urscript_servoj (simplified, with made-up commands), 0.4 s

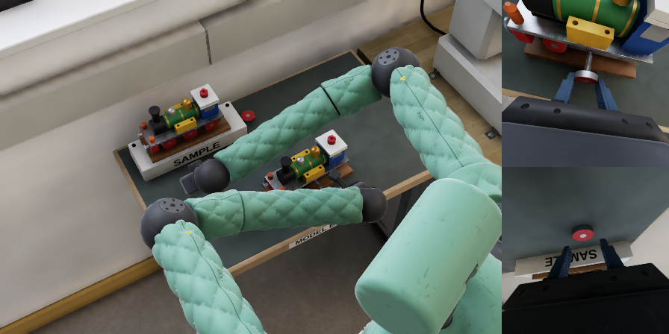R joints 80 34 -108 101 -146 69 -83, 855 -116 42, 62 -11 -78, 18 98 0, 53. L joints 79 -10 -115 102 30 -87 -64, 561 -341 39, 70 -13 -71, -18 -98 0, 39. Torso joints 801. Base. Camera -73 438 1552, 45 -37 -81, -67 -74 -4
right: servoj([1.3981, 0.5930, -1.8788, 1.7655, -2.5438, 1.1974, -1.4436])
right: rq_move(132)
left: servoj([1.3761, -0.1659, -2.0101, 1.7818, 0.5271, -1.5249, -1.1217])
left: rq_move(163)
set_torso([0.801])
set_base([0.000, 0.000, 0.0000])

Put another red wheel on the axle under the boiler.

right: servoj([1.3934, 0.5920, -1.8794, 1.7637, -2.5659, 1.1951, -1.4322])
left: servoj([1.3765, -0.1658, -2.0103, 1.7824, 0.5262, -1.5260, -1.1213])
left: rq_move(187)
set_base([0.000, 0.000, 0.0003])
